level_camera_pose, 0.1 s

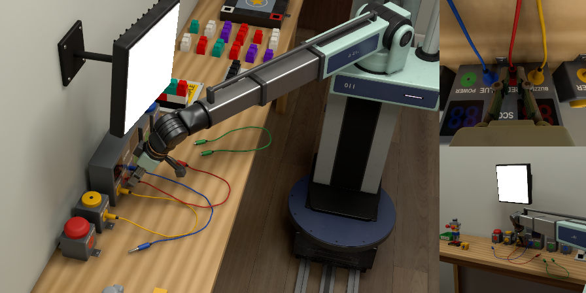R -188 1287 1385, -46 88 12, -24 0 -97, 13. Base. Camera 2120, 3 64 77, 100 -4 0
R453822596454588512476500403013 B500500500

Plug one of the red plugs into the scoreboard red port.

R449822597452587512476500403000
